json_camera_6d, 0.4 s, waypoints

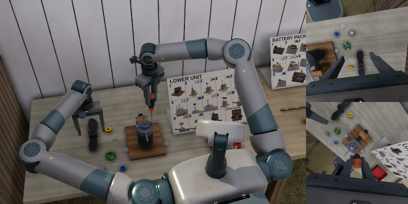R -9 -6 1606, 3 71 70, 70 -51 49, 29. L -287 133 1674, 3 71 70, -98 15 -10, 99. Camera 2287, -3 -71 -70
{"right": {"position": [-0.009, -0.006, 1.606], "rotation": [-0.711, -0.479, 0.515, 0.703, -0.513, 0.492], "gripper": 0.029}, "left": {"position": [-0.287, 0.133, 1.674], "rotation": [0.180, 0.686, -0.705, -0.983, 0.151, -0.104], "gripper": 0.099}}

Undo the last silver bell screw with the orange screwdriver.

{"right": {"position": [-0.009, -0.006, 1.609], "rotation": [-0.962, 0.210, -0.174, -0.271, -0.669, 0.692], "gripper": 0.000}, "left": {"position": [-0.286, 0.133, 1.674], "rotation": [0.185, 0.685, -0.704, -0.982, 0.154, -0.109], "gripper": 0.099}}
